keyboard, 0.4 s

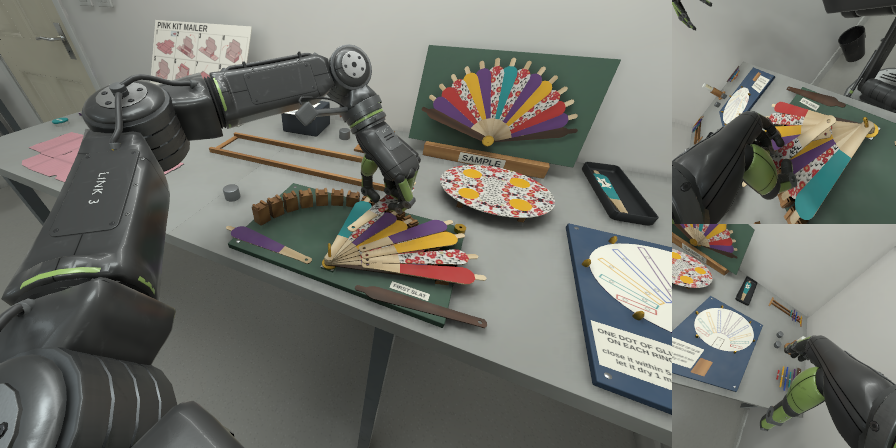R 556 91 33, 0 100 0, 58 0 82, 96, tips 15 -12 123, 21 106 124, 4 106 125, -13 107 122, -28 104 102. L 85 315 425, 3 100 2, -71 1 70, 11, tips 17 -28 107, 18 -63 108, 7 -44 69, -10 -41 62, -21 -40 56. Base. Head 35 40. Camera 1252, 0 64 77, 100 0 0

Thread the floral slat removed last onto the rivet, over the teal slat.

R> a2 r1 L> a61 r1 w3 i3 q22 l3 x2
